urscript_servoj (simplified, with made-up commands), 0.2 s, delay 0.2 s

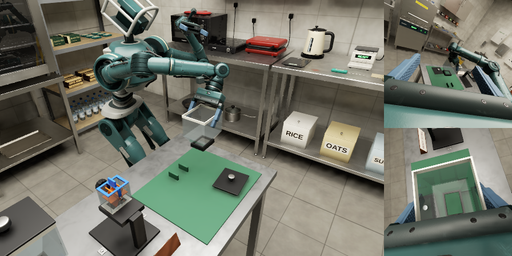R joints 113 28 -122 66 -91 109 133, 544 -353 255, -18 -62 -77, -96 27 0, 106. L joints 63 36 -3 143 73 -84 -128, 354 120 497, 69 -72 -7, -67 -68 30, 110. Torso joints 337. Base. Camera 835 -1182 738, -32 80 -51, 93 36 -2
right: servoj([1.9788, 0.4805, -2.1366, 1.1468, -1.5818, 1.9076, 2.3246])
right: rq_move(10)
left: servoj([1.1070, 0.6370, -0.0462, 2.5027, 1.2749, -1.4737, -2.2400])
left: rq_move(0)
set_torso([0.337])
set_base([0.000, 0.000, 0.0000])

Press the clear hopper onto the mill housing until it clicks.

right: servoj([2.1704, 0.6706, -2.2026, 1.2107, -1.6441, 1.9492, 2.1273])
right: rq_move(33)
left: servoj([1.1069, 0.6376, -0.0451, 2.5032, 1.2757, -1.4744, -2.2395])
